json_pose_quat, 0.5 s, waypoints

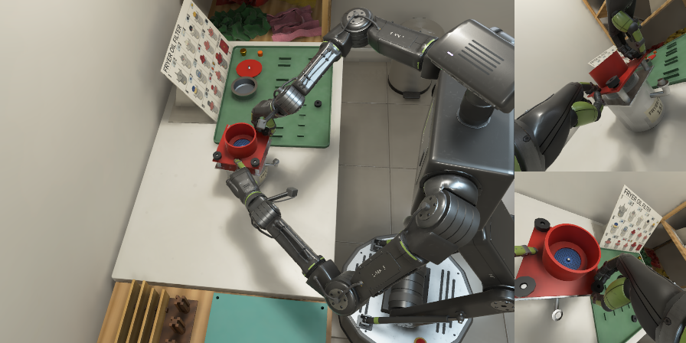R 560 -145 924, -1 1 -100, 89 -45 -1, 23, tips 14 27 124, 24 65 125, 6 66 125, -10 40 66, -21 39 59. L 591 30 875, 41 -40 -82, -59 56 -58, 0, tips 33 -78 95, 29 -110 122, 5 -40 64, -10 -38 58, -22 -37 55. Base. Camera 199 757 2087, 24 -52 -82, -95 -29 -9
{"right": {"position": [0.560, -0.145, 0.924], "rotation": [0.005, -0.851, -0.525, 0.003], "gripper": 0.023, "thumb": [0.014, 0.027, 0.124], "index": [0.024, 0.065, 0.125], "middle": [0.006, 0.066, 0.125], "ring": [-0.010, 0.040, 0.066], "little": [-0.021, 0.039, 0.059]}, "left": {"position": [0.591, 0.030, 0.875], "rotation": [0.117, -0.374, 0.876, -0.280], "gripper": 0.000, "thumb": [0.033, -0.078, 0.095], "index": [0.029, -0.110, 0.122], "middle": [0.005, -0.040, 0.064], "ring": [-0.010, -0.038, 0.058], "little": [-0.022, -0.037, 0.055]}, "base": [0.000, 0.000, 0.000]}

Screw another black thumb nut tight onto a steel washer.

{"right": {"position": [0.561, -0.144, 0.924], "rotation": [0.000, -0.995, -0.095, 0.003], "gripper": 0.005, "thumb": [0.015, 0.035, 0.123], "index": [0.023, 0.060, 0.124], "middle": [0.007, 0.061, 0.124], "ring": [-0.010, 0.040, 0.064], "little": [-0.021, 0.039, 0.058]}, "left": {"position": [0.591, 0.031, 0.871], "rotation": [0.115, -0.374, 0.879, -0.273], "index": [0.028, -0.104, 0.122], "little": [-0.022, -0.038, 0.055]}}
